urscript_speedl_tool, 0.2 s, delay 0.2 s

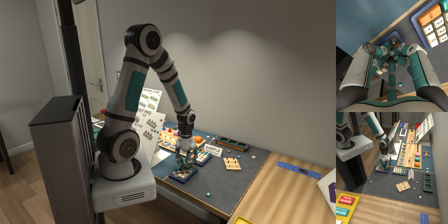R 76 592 881, -1 100 0, 77 0 -64, 27, tips 0 -21 146, 20 -6 146, 13 17 146, -13 18 146, -21 -6 147. Base. Camera 644, -1 34 94, 100 2 0

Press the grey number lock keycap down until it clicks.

speedl(in_tool([-0.001, -0.001, -0.068, 0.00, 0.00, 0.00]), a=5)
rq_move(212)
set_thumb([0.000, 0.000, 0.000])
set_index([0.000, 0.000, 0.000])
set_middle([0.000, 0.000, 0.000])
set_ring([0.000, 0.000, 0.000])
set_little([0.000, 0.000, 0.000])
set_base([0.000, 0.000, 0.00])
